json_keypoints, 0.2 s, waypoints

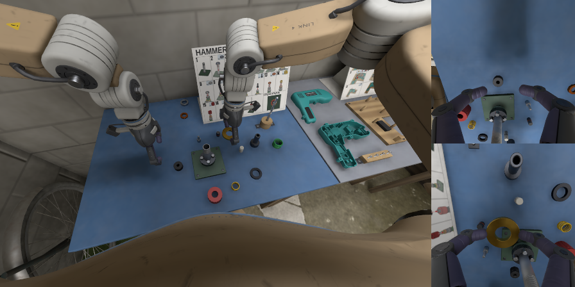R 403 -91 89, 1 0 -100, -99 -12 -2, 50, tips 0 -34 132, 0 33 133. L 340 151 117, 1 -1 -100, 99 11 1, 52, tips 0 35 134, 0 -34 134. Base. Head -6 57. Camera 89 -6 529, 53 -6 -85, -10 -99 0
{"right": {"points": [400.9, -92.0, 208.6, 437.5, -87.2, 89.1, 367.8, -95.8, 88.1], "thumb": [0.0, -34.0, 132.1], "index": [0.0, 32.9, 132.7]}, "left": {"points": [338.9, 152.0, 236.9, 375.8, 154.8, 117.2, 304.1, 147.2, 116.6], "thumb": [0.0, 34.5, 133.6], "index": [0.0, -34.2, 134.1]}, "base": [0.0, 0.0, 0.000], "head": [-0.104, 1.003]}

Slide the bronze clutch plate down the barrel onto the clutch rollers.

{"right": {"points": [363.7, -55.0, 249.1, 391.3, -51.4, 129.1, 336.2, -58.2, 129.1], "thumb": [0.0, -28.0, 130.5], "index": [0.0, 23.7, 130.2]}, "left": {"points": [340.1, 160.0, 240.7, 376.4, 163.8, 120.8, 304.5, 156.1, 120.6], "thumb": [0.0, 34.6, 133.6], "index": [0.0, -34.5, 134.2]}}
